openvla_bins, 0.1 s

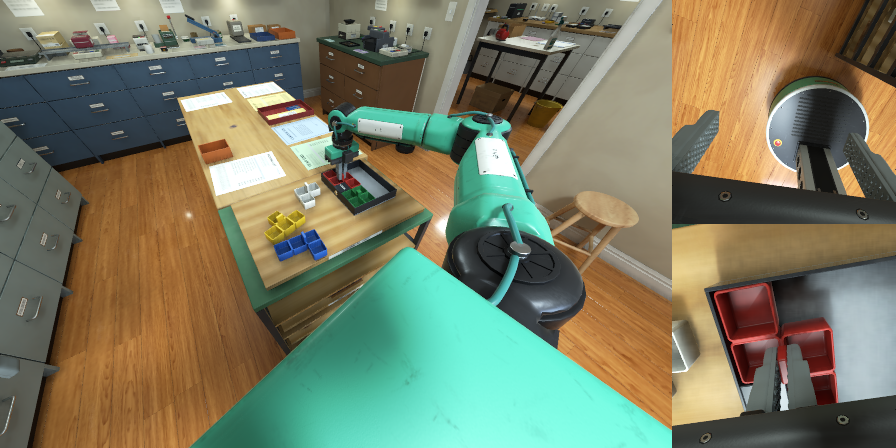R 19 -180 830, -1 67 74, 84 -40 37, 7. L -442 202 241, 0 66 75, 73 -51 45, 110. Camera 569, 0 -66 -75

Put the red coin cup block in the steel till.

128 128 128 128 128 128 0 128 128 128 128 128 128 255
